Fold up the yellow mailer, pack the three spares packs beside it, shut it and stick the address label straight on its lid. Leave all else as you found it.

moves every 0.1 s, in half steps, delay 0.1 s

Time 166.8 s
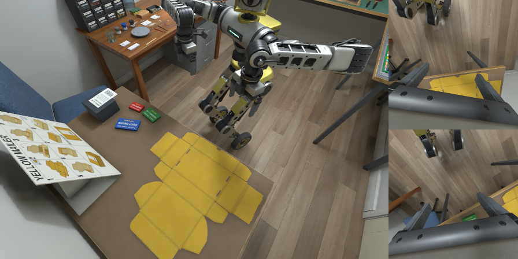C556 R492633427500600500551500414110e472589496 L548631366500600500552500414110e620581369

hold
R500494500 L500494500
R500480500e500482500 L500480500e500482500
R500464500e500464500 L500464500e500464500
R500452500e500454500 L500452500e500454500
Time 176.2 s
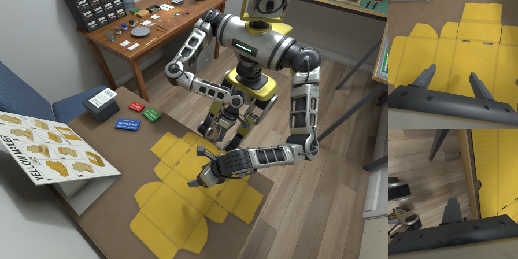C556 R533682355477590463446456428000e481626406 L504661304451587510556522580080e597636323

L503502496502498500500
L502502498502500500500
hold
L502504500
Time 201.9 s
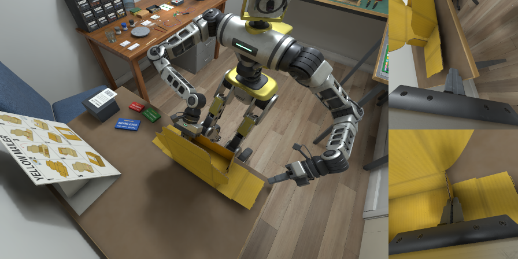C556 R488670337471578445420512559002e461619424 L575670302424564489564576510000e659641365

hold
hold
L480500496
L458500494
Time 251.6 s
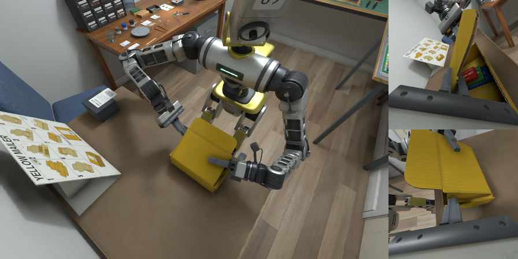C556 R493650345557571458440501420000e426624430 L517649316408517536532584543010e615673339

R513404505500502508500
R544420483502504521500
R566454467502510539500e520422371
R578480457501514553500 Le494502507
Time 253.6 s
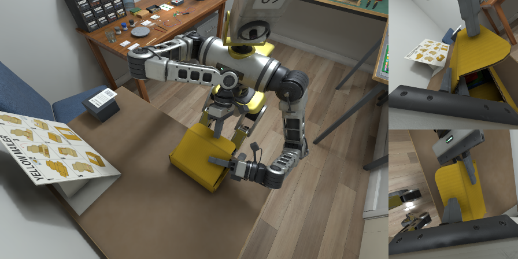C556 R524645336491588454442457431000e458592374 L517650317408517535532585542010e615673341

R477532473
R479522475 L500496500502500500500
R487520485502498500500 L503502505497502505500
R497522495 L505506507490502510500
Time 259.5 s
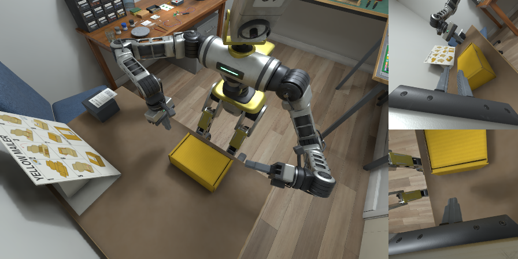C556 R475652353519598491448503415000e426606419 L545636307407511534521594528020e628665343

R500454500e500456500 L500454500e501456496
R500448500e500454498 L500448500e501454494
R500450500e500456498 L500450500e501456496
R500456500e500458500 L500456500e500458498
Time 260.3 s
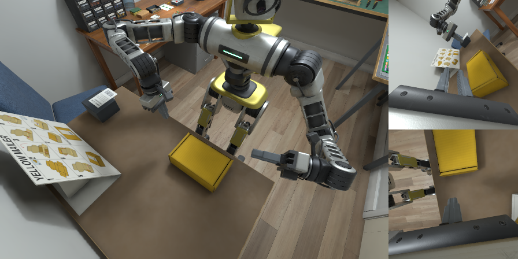C556 R475634353519598491448503415000e426590418 L545617307407511534521594528020e628649343

R500460500e500460500 L500460500e500460500
R500458500e500460500 L500458500e500460500
R500460500e500460500 L500460500e500460500
R500462500e500460500 L500462500e500460500
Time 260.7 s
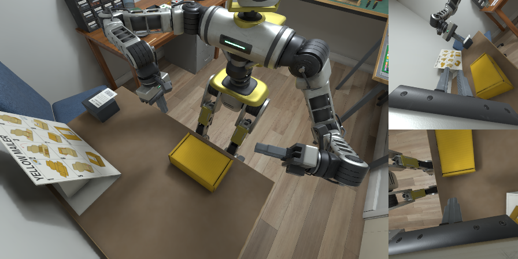C556 R475624353519598491448503415000e426579418 L545607307407511534521594528020e628638342

R500462500e500460500 L500462500e500460502
R500464500e500460500 L500464500e499460504
R500472500e500466500 L500474500e498464508
R500486500e500480500 L500486500e499478506
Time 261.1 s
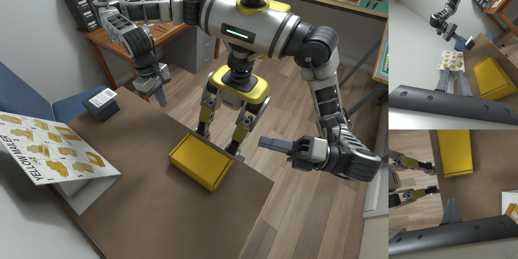C556 R475617353519598491448503415000e426571418 L545600307407511534521594528020e628629343

hold
hold
hold
hold
hold
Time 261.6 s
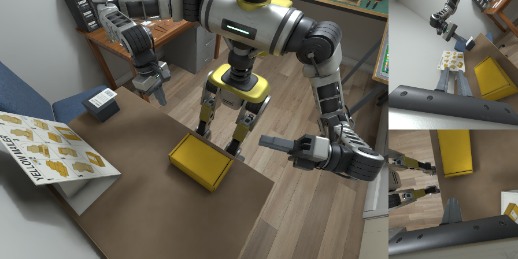C556 R475616353519598491448503415000e426570419 L545599307407511534521594528020e628628344

R459540492465496501510
R421580488432490503508
R410590502423492505500
R420580510427496506503
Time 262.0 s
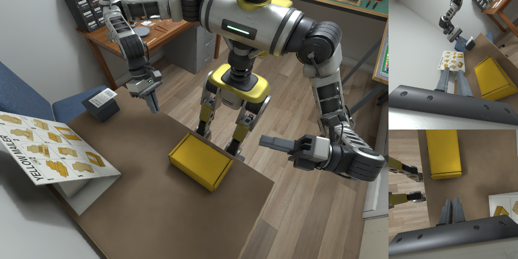C556 R462629352519588456452470418006e426578443 L545599308407511534521594528020e628628344

R429572518432500504500
R434564532438506504500
R443554539447508501504
R462536537464506499500
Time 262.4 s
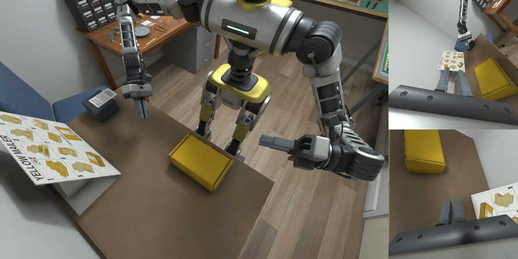C556 R449643357516560422451436441012e432579465 L545599307407511534521594528020e628628344

R472520527476508497500e507486518 Le500502500
R479512522482506496500e501486506
R481512523482504496500
R485512523482504496500
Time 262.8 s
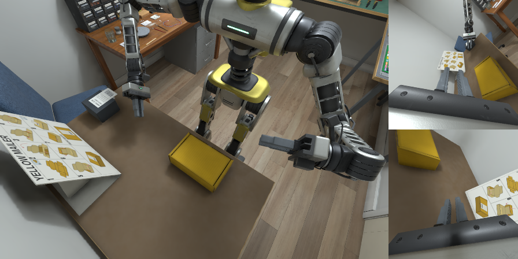C556 R444647362513548413448429453012e433577467 L545599307407511534521594528020e628628344

R483514525484504497500
R475514532482504496505
R458518565469506490500
R443516601460508488509
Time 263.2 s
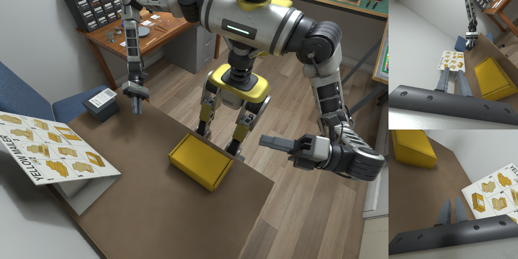C556 R438650372511531406442425468017e434578470 L545599307407511534521594528020e628628344

R433506617463504492500
R428492614469498502503
R423484607476494516500
R416480601482494529503
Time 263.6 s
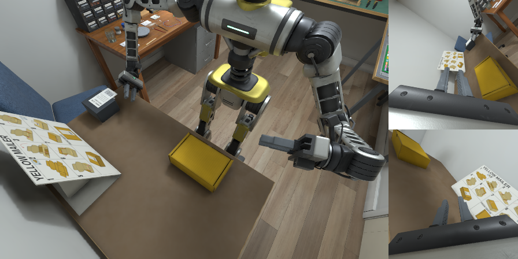C556 R424651394512510401441420485024e435579471 L545599307407511534521594528020e628628344

R411480598485494544500
R408480591490494557503
R408480581493494564500
R411482574497494567500e490532469
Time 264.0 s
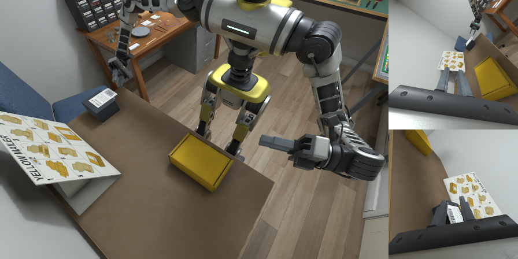C556 R405647415514506401473404490030e435581470 L545599307407511534521594528020e628628344

R439488549498496551500
R472492515497498524500
hold
R498500498
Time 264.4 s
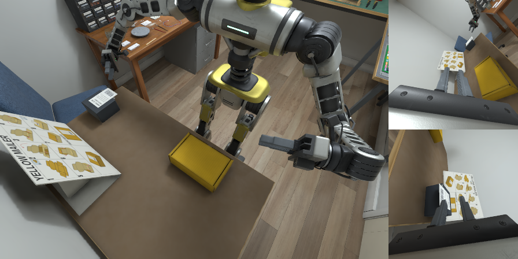C556 R395645424516509402501400491030e434586466 L545599307407511534521594528020e628628344

hold
R498502498
R501524484
R507556465
R510562453
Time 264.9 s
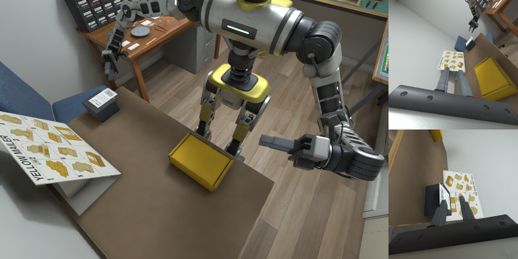C556 R395646423515509402501400492030e434588464 L545599307407511534521594528020e628628344

R510542451
R508520453
R507508456
R504502470
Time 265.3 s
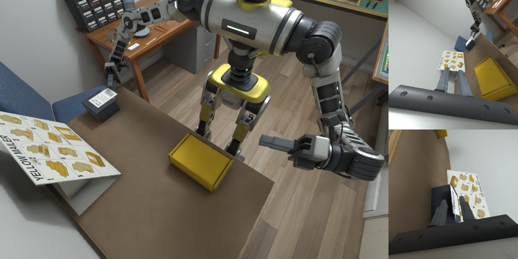C556 R397656412515508402501400492030e434595458 L545599307407511534521594528020e628628344

R502500488
R500500498
R500500502500500500470
hold
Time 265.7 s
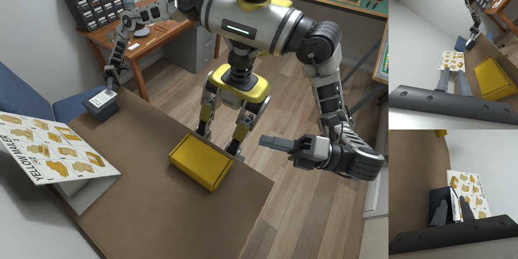C556 R398656408515509402501400492030e433594458 L545599307407511534521594528020e628628344

R500500500
hold
hold
R500492500
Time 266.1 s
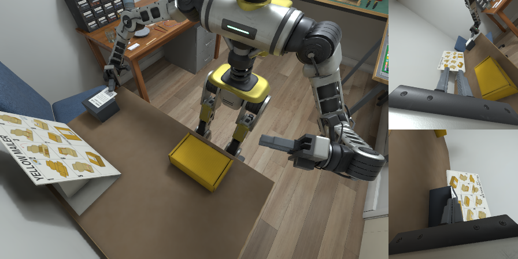C556 R398656408515508401501400492000e433594458 L545599307407511534521594528020e628628344

R500476502
R497458505
R498450508
R500446512
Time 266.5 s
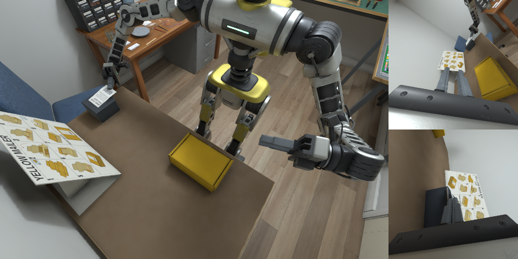C556 R398650409515509402501400492000e433586463 L545599307407511534521594528020e628628344

R499444514
R498458510
R499482504
hold
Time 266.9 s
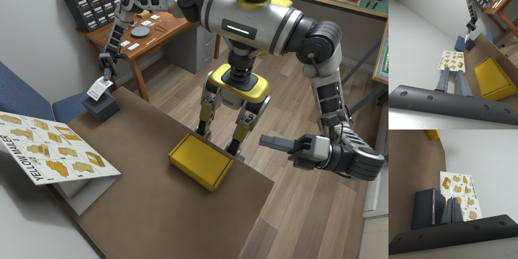C556 R398641411515509402501400491000e434579469 L545599307407511534521594528020e628628344

hold
R543502468485504495500 L478518496515490464496
R587502436471510492500 L459538492528478430492
R596502428473512492500 L449552490530472422500
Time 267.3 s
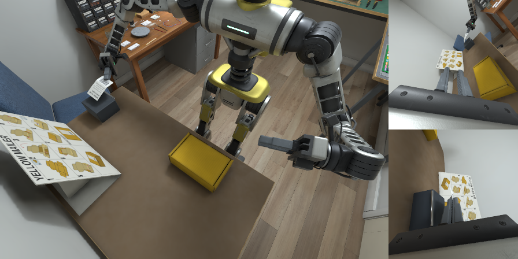C556 R401640409514504401500400496000e434579470 L543601307407519532530590533016e630626341

R589500434483510494500 L445558491529470426496e506422409
R589498434489508494500 L441570490529468428500e452462413
R591498433491508494500 L436584491527466428500e394512427
R594496429495508495500 L432598494525466426495e366526438
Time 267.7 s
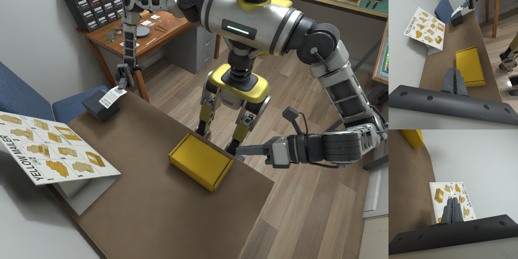C556 R421640394506488401495401511000e435580470 L532614305425561523561552559005e630612323

R599492426499506494500 L431608496524464421500e356514446
R603490425502506492500 L447592499517470434500
R605490425504504491500e488524467 L473546501507484465500
R605488425506502491500e488530459
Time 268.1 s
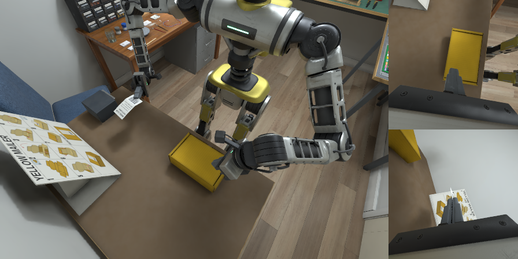C556 R442639378499486401491401514000e434583467 L518635304461589523560506580000e602616312

R605486425508500491500e489536453 L502500500
R607490428510498492500e492544441
R606492430510496492500
R606496430509494494500
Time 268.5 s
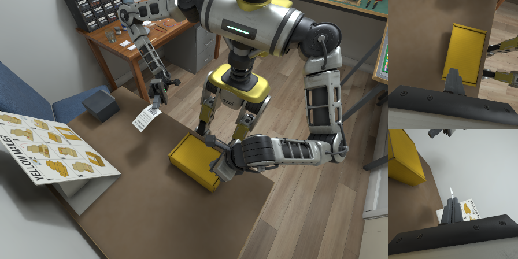C556 R466636362498492400484402508000e431591456 L517636305464591522558503581000e600616311

R608502432511492496500
R608508432513488498500e516558411
R607514434513486505500e523552405
R607526436512484511500e532550402
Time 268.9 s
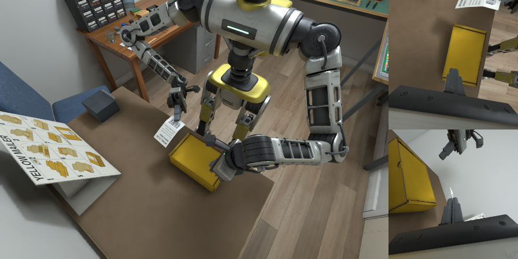C556 R489636347504500400480402499000e434605438 L517636304464591522558503581000e600616311

R606538440511482517500e538544404
R585536454509484516500
R543518478
R509504496502496502500
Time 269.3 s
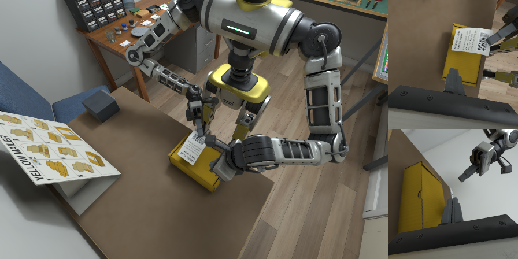C556 R511643334515509402491401490000e442614419 L517636304464591522558503581000e600616311

hold
hold
R500518498505500497500
R501534496509500494500 L495504503
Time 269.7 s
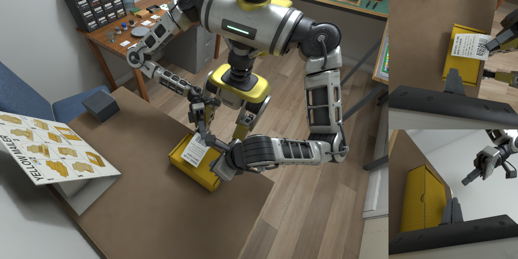C556 R512644334517510402492401489000e442614418 L517636304464591522558503581000e600616311

R501540494512500490500 L465524521
R501534496517500487500 L434546544
R498528498521500486500 L419556555
R498520498522500484500 L424556552
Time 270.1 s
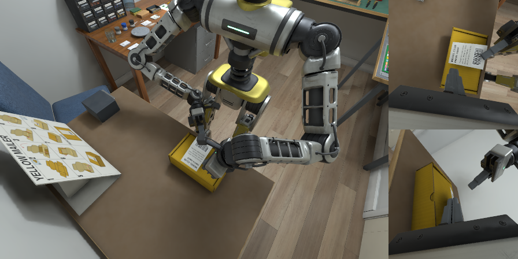C556 R512651333517518403485403480000e443616417 L510641309464591522558503581000e595619313

R498516498524500482500 L455552532
R498514498524500484500 L485546511
R498510498514500491500 L500542500
R500502500505500497512 L500540498
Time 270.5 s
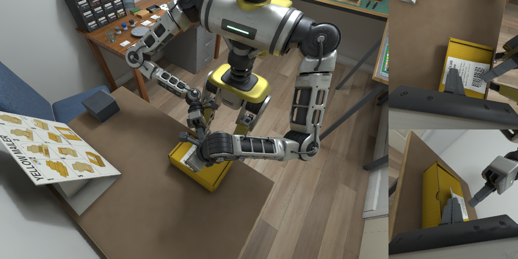C556 R512655332520532407474411464000e441613416 L499653316464591522558503581000e587623318

R502494502 L500526498
R503490507
R514490521500500500500
R512490533498506502500
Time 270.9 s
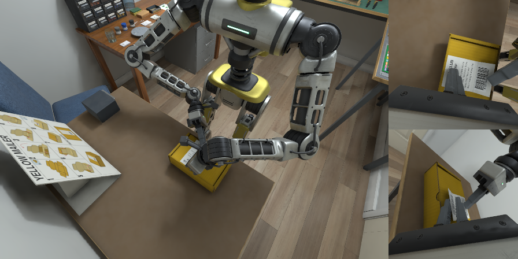C556 R513654333521533408472412462012e441612416 L499657316463590522558504581000e588625319

R474482529492524509500
R425474517489542516500 L502506500
R402470509486552520500 L505494505
R398470508486554520500e509514516 L510482512
